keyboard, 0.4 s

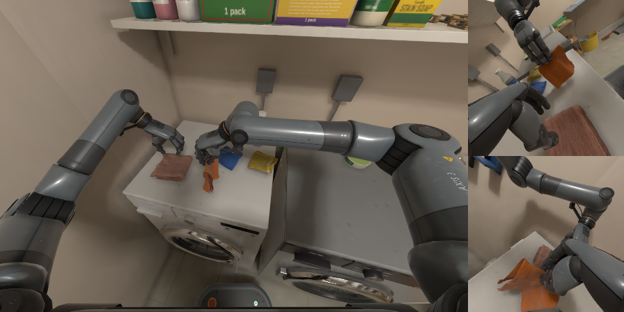R -94 416 376, -11 99 1, -98 -11 15, 0, tips 17 42 122, 24 58 125, 6 57 125, -13 52 121. L -262 448 462, 0 100 -1, -100 0 -3, 46, tips 16 -15 124, 26 -78 125, 6 -78 125, -15 -78 120. Base. Head 0 46. Camera 1414, 0 72 70, 100 0 0

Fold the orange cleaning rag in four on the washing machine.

-
